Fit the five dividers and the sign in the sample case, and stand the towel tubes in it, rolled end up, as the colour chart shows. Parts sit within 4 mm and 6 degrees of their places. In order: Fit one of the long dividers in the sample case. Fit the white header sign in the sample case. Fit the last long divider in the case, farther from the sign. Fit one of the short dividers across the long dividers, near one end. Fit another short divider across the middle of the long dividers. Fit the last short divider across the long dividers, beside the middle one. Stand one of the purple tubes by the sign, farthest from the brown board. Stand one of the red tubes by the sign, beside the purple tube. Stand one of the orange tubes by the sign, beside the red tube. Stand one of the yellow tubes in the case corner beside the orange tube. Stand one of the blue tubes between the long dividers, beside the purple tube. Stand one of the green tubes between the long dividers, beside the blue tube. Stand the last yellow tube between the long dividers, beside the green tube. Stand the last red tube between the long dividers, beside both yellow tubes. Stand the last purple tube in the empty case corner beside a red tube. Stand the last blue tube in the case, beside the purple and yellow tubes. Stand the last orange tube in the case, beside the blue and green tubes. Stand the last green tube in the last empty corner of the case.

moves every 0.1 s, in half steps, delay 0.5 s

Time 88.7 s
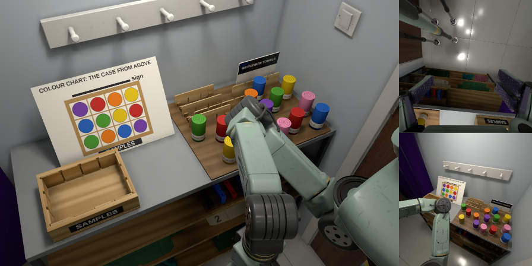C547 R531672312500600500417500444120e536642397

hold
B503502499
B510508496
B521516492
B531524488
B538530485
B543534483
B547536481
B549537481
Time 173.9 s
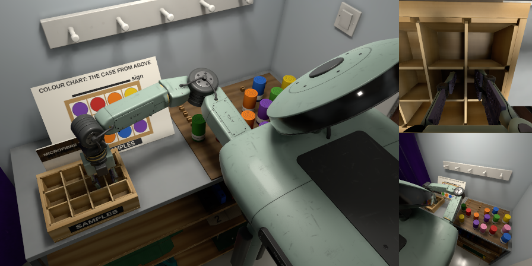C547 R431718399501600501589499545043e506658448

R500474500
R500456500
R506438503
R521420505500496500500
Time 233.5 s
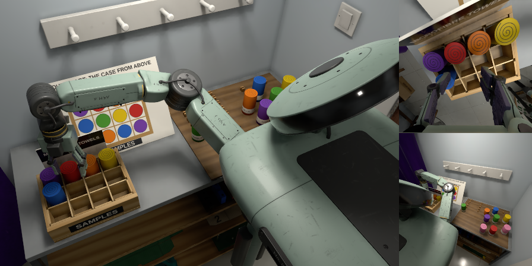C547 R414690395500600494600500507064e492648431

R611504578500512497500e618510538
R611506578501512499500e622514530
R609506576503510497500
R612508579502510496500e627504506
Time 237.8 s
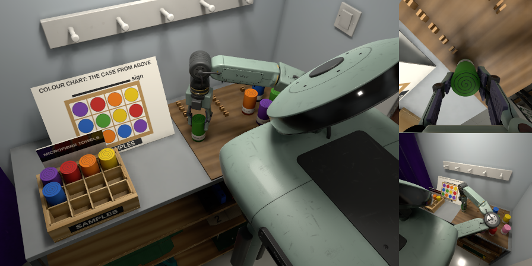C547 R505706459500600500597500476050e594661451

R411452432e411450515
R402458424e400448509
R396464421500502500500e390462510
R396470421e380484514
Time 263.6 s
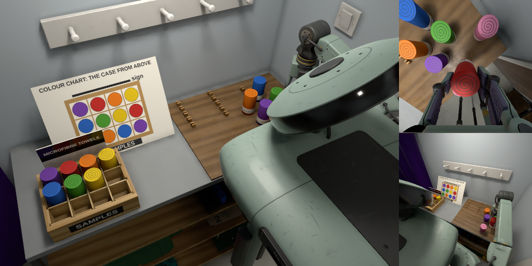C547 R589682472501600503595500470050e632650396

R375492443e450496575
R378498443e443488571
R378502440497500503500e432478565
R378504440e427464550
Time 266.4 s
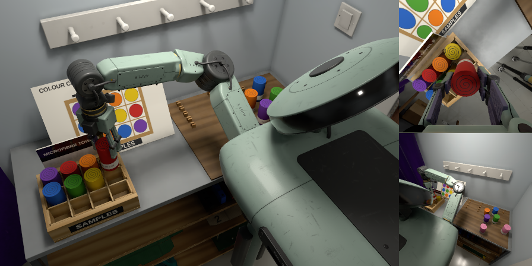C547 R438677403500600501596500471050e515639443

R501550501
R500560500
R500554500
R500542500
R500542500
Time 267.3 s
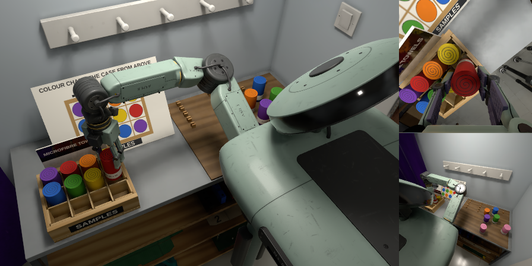C547 R438691403500600500596500471050e515644447

R500520500
hold
hold
R500502500
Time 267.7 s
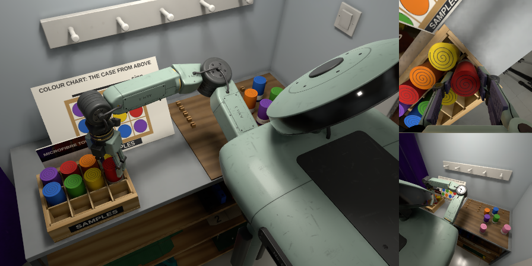C547 R438702403500600501596500471050e515649449

R500504500
R500500500
hold
hold
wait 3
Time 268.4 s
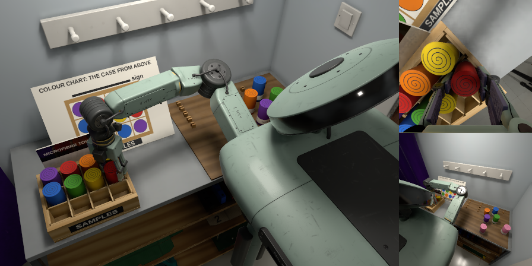C547 R438706403500600500596500471050e515651450

R500500500500500500514
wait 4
R500492500
R500482500
R500468500
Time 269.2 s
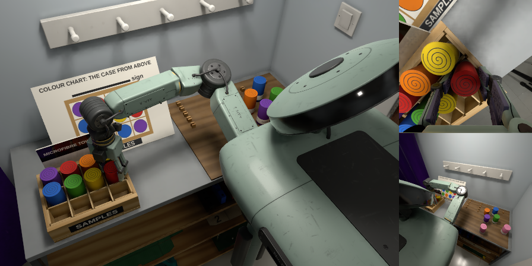C547 R438706403500600500596500471059e515651450

R500456500
R510450505
R521454511500498500500
R538462525
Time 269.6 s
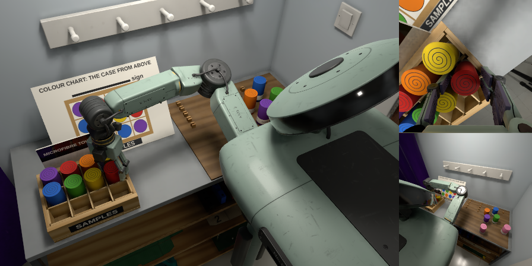C547 R438705403500600500596500471064e515651450

R558472534499498501500
R576478545e581504530
R588484553e590512531
R598490557e603516528
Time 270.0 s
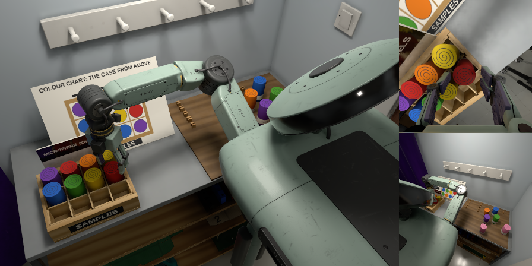C547 R439695404500600501596500471064e516647448

R605494562e612520523
R610496565e618528517
R617500570e624536509
R617502570e629528494
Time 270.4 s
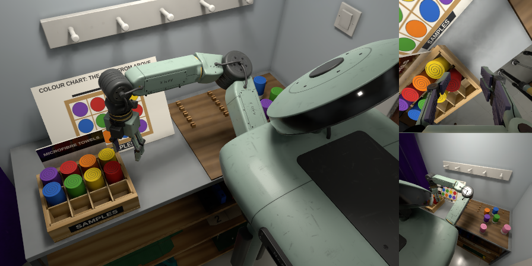C547 R453689412498600500596501472064e530645453

R617504570e636514474
R617504570e638498453
R616506568499500496500e627500444
R617506570e621500434
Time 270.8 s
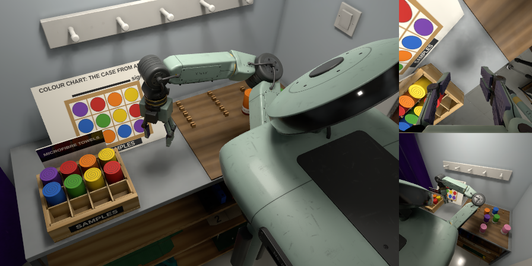C547 R476688426498600500596502472064e555650458

R614506569e613498425
R618506571e600502423
R617508570e586496419
R614510569e572504427
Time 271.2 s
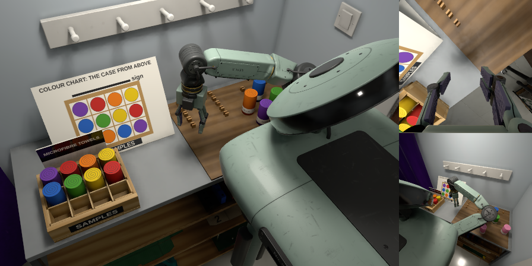C547 R502688441498600500596501472064e585654453

R613508568501502499500e553496430
R607508565e543502443
R603506563e532504455
R591508555e520492460
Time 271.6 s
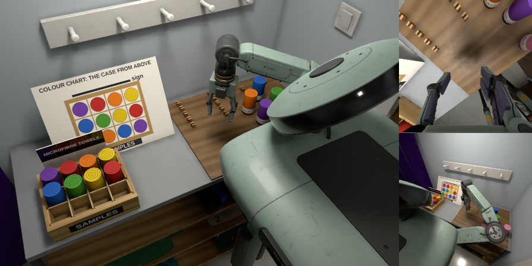C547 R527690456499600499596501472064e609655437

R582506549e514490468
R565504539
R549504531
R527504518
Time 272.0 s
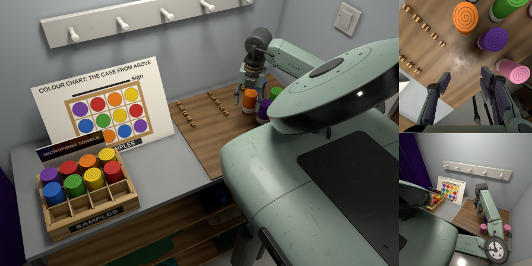C547 R551691470499600499596501471064e622656422

R510502508
hold
hold
hold
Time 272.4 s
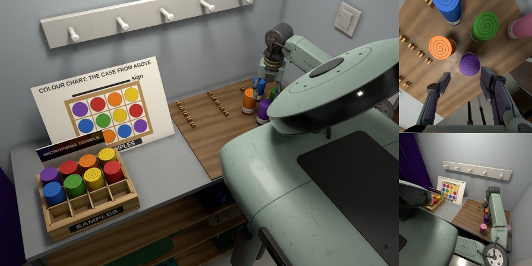C547 R568693480499600499596501471064e626655416

hold
hold
R499512501
R497524500
R499530499
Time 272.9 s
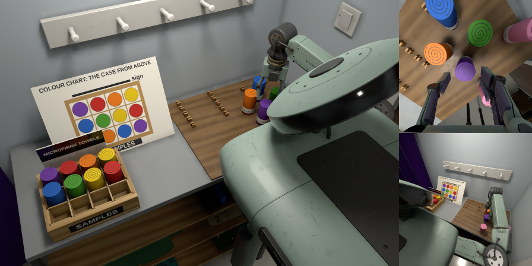C547 R570693481500600500596500471064e627656415

R500532500
R500534500
R500536500
R500530500
R501524499
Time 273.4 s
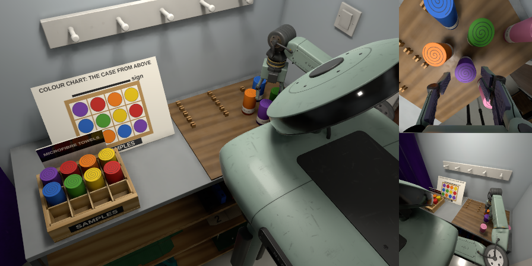C547 R570696481500600500596500471064e627657415

R500512500
hold
hold
hold
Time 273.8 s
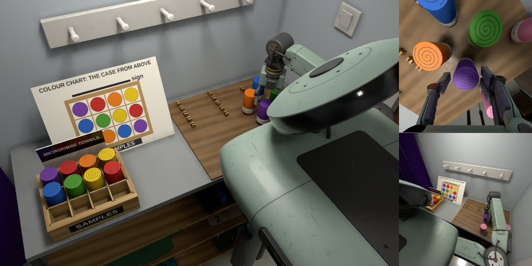C547 R570703481500600500596500471064e629661415

R500500500500502500480
hold
hold
hold
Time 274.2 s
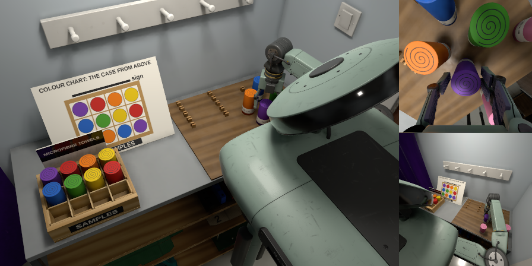C547 R570706481500600500596500471064e629662415

hold
hold
R500492500
R500480500500500500492
R500462500
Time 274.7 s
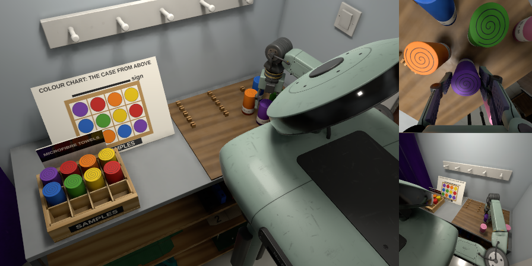C547 R570706481500600500596500471052e629662415

R500444500
R486438488499496499500
R459444470499492499500
R434454451500486500500
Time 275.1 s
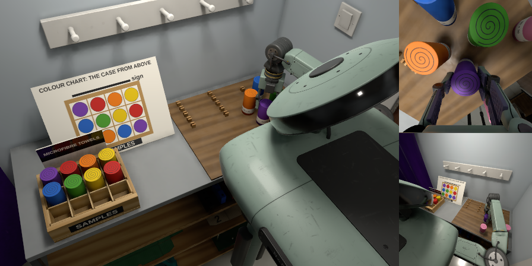C547 R570706481500600500596500471050e629662415

R415460436500482500500
R405466427500480500500
R399472424499476501500e468484537
R392476420497472500500e461490552
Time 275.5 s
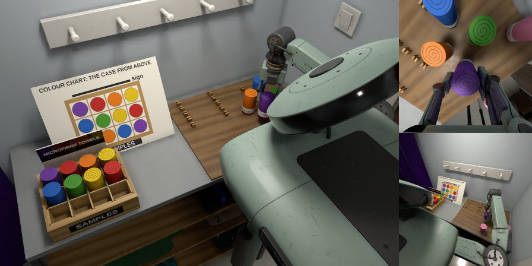C547 R569695480500600500596500472050e627656415

R392482420497472500500e450492561
R392484420499472501500e442482558
R392486420497470503500
R391488418497468503500e418470555
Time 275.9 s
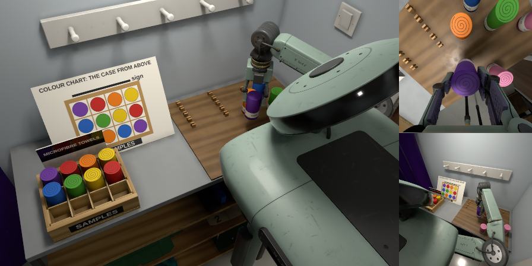C547 R552686467501600501599499483050e623649417

R388488418499466501500e402486570
R393490421499468501500e390492570
R393490421499468501500e376494566
R389492417499468501500e358502564
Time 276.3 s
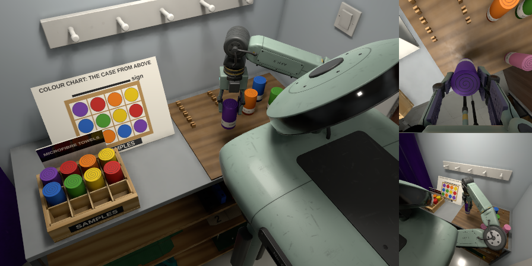C547 R528681450501600500600499504050e612646429

R388492418499468501500e347504549
R391494421499470501500e344512533
R389494419499470501500e346502512
R391496421499472501500e351504497
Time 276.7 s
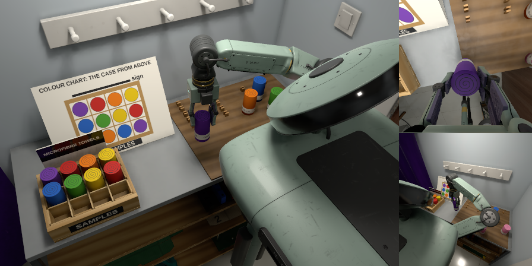C547 R505679432501600500596499528050e591640442

R388494421500472503500e351508484
R392498425500474503500e368504471
R406502434500478503500e396498462
R425504450498482504500
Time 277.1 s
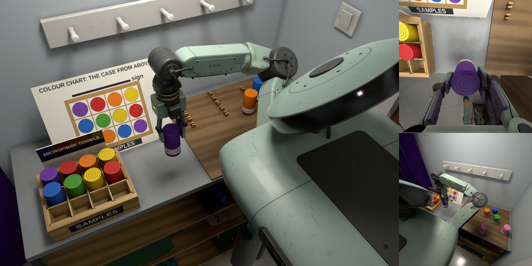C547 R481677414502600500586498551050e558641453

R444508467500484503500
R467508487500490503500
R486504496
hold
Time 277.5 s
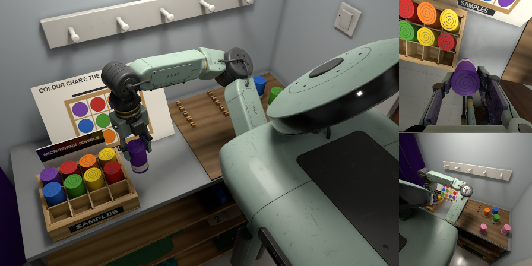C547 R458676397502600500574498567050e526641449

hold
hold
hold
hold
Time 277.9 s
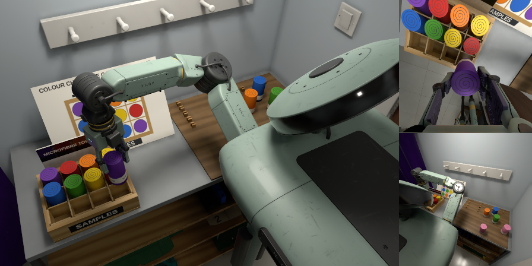C547 R445677389501600500565499576050e513641443

hold
R497514500
R497530500499500499500
R500550500
R501560501
R500554500
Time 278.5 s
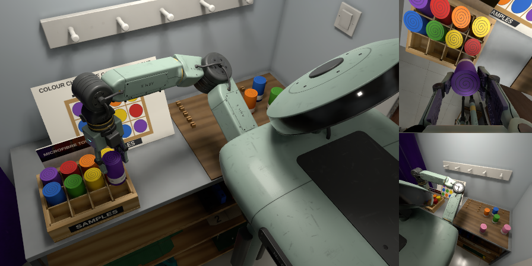C547 R445677389501600499566500575050e513641443

R499540499
R500542500
R500550500
R500554500
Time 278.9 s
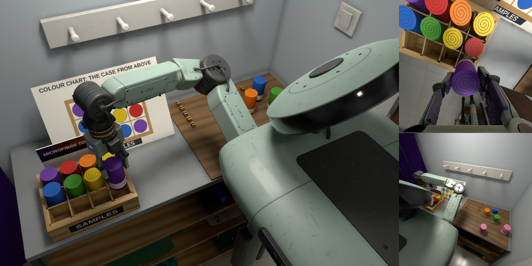C547 R445685389501600499566500575050e513643444

R500550500e494528511
R501536501
R500520500
R500508500
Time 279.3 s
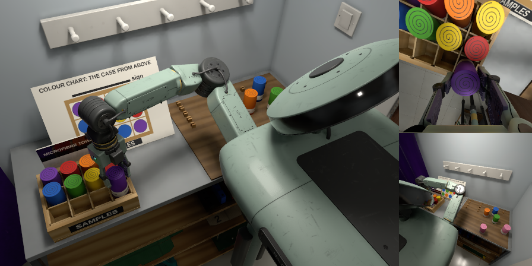C547 R445696389501600499566500576050e513648447

hold
hold
R500500500500500500514
hold
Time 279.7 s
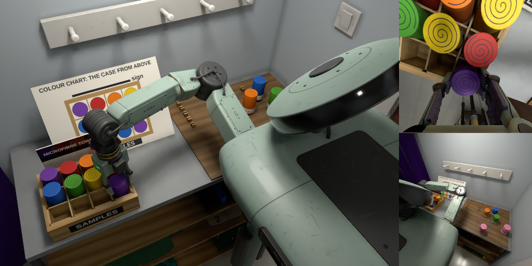C547 R445705390501600499566500576050e512653449

hold
hold
hold
hold
R500494500
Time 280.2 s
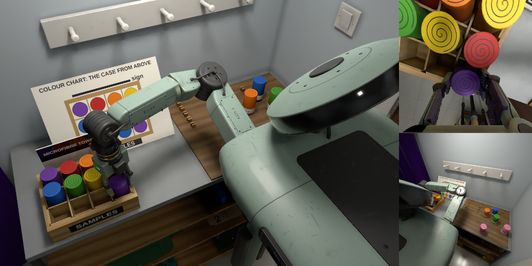C547 R445706389501600499566500576052e512653449

R500484500
R500470500
R500456500
R505452506500496500500
R513458515500492500500
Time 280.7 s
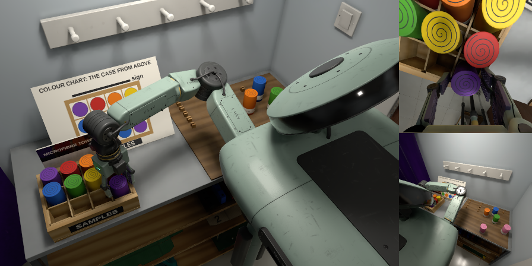C547 R445706389501600499566500576064e512653449

R527464527500488500500
R539472540500484500500
R550480552500480500500
R558484561500476500500
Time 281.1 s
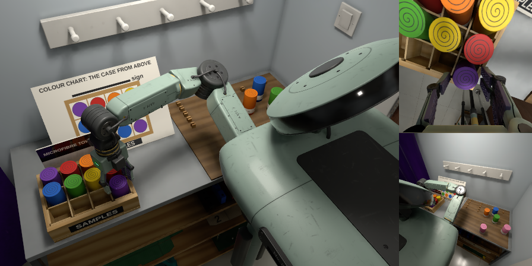C547 R445699389501600499566500575064e512650448

R563488567500474500500e568530533
R571492573501472499500e579534534
R575496577500470497500e598512522
R579496582500468497500e616496511
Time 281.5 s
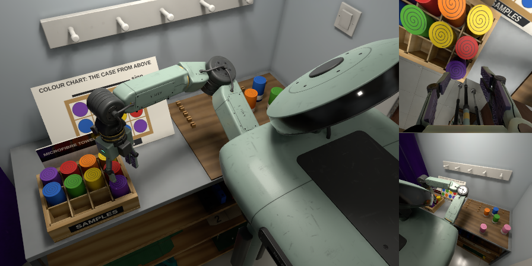C547 R450691395501600499559500581064e519649451

R582498585500468500500e625492501
R583500586500468500500e625496492
R585502591501468499500e620500483
R589502592501466499500e616498473
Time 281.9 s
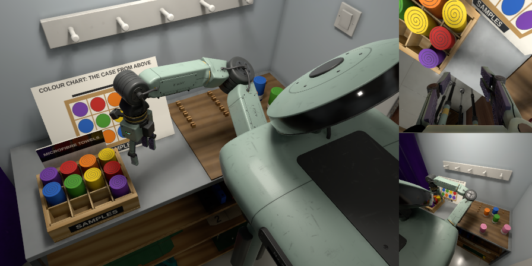C547 R464688410500600499542501591064e535654458

R590502594501466499500e614496465
R588504591501466499500e600500461
R590506594501466499500e593500456
R589504592500466500500e579494453
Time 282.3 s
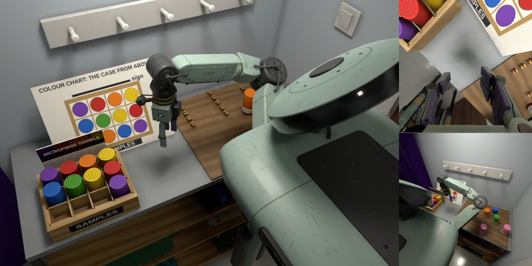C547 R482688428500600499519501598064e562654459

R590504594500466500500e569500457
R590506594501466499500e557504462
R586506592501466499500e546502467
R586506592501466499500e537498469
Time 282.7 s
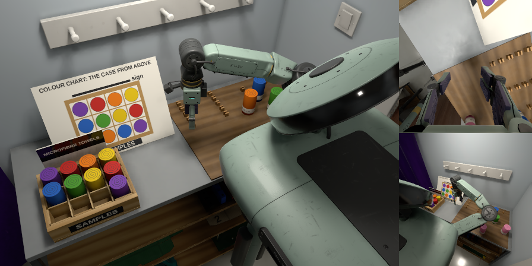C547 R502689449500600500493500600064e588655452

R586506589501466499500e528498475
R585506588501468499500e519508485
R581506586503468500500e512502489
R574506582503470500500e506494492
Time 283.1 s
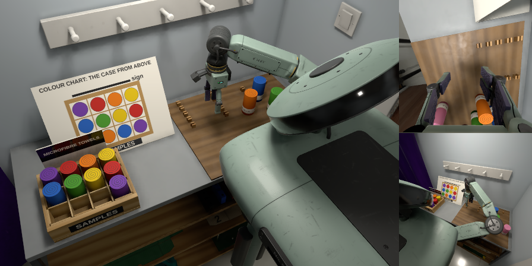C547 R521690469500600499468501595064e603655443

R573504577501472499500e500498500
R567504574501474499500
R562506568501474499500
R552506558504476499500
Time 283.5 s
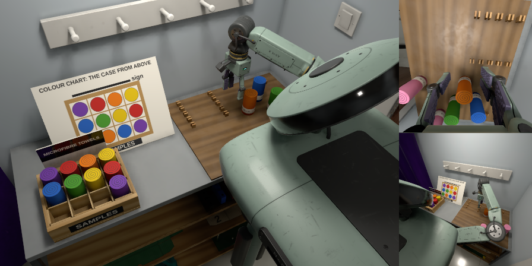C547 R540691488500600499445501584064e610656438

R544504549504480499500
R533502540501486499500
R519502526501490499500
hold
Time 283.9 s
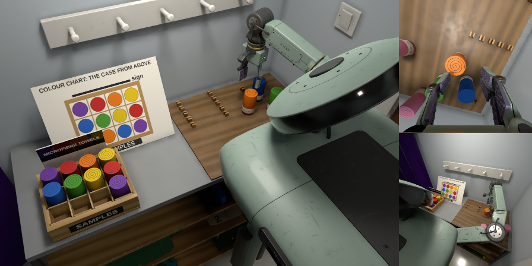C547 R557692505499600499429500570064e610657437

hold
hold
R500500500
hold
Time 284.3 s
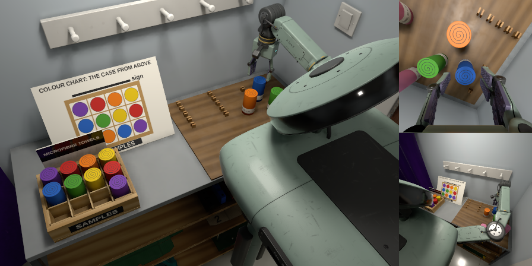C547 R567693516499600500419500559064e608659440

hold
hold
R500510500
R500522500
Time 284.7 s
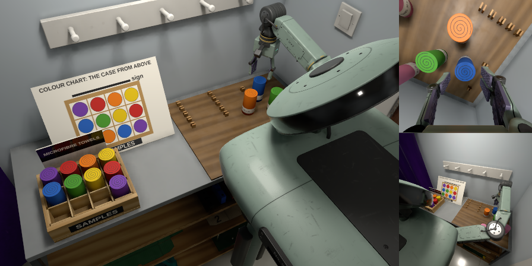C547 R568693517500600501418500557064e608659441

R501532501
R501534501
R500534500e504502499
R500534500e503492494
R500528500500500500500e505494493
R500522500
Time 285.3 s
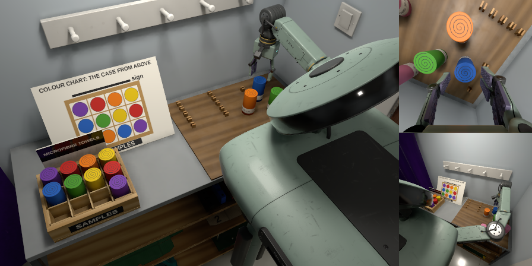C547 R568695517500600501418500557064e609660440

R500512500
R500504500
hold
hold
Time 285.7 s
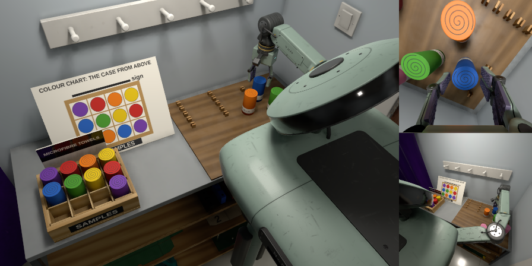C547 R568703518500600500418500557064e610661440

R500500500500500500480
hold
hold
hold
hold
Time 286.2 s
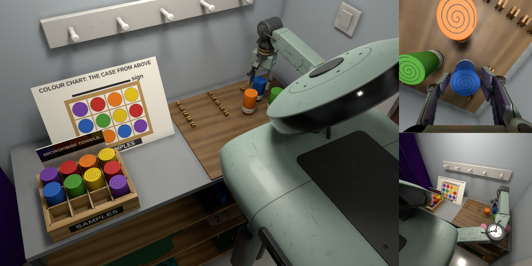C547 R568706518500600500418500557064e611662439

hold
R500492500500500500491
R500480500
R500462500
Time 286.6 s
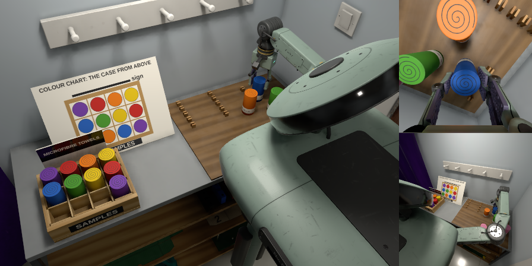C547 R568706517500600501418500557051e611662439

R500444500
R486436496501496501500
R461436490506490503500
R434442481510484505500
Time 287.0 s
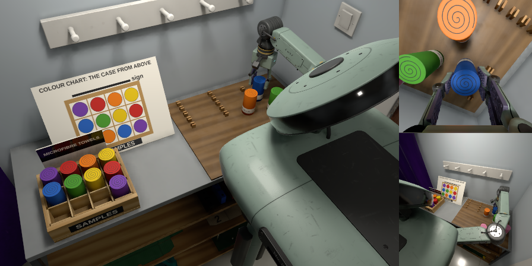C547 R568705518500600500418500557050e611661439

R415448472511478503500
R402456457510474502500
R395464441506472500500
R395470428503468500500
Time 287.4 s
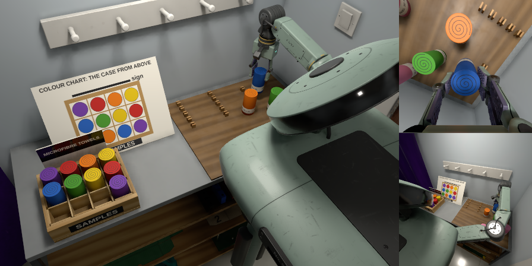C547 R566693517499600502417498555050e608657439

R398476420501466499500
R402480413499464499500
R401484406497462497500
R407488406496464496500
